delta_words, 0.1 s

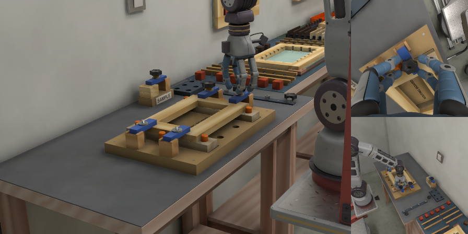R 162 456 1503, 0 100 0, 43 0 -90, 35, tips 18 -25 146, 18 26 146, -18 26 146, -18 -26 146. Base. Camera 531, -2 34 94, 100 5 0

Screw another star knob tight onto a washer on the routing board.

R cw 1 close 3t500502500i500497500m500497500r500503500 B500500500
